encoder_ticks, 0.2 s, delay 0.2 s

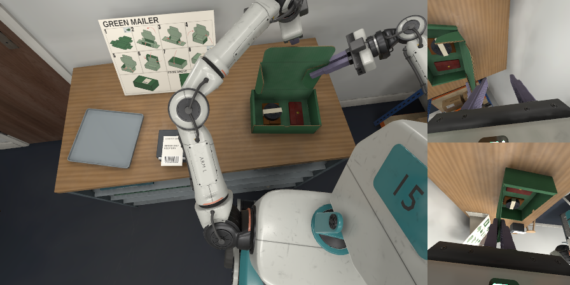R joints 101 22 -85 50 -42 83 -66, 583 -25 179, -9 76 -64, -99 -12 0, 9. L joints 129 22 -101 62 -67 73 -35, 635 83 309, 53 -31 -79, 84 30 44, 65. Torso joints 193. Base. Camera 46 234 819, 35 9 -93, 11 -99 -5
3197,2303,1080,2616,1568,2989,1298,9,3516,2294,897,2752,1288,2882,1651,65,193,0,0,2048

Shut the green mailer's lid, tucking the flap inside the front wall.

3195,2302,1079,2614,1568,2991,1297,4,3540,2202,882,2738,1299,2894,1710,65,195,0,0,2048
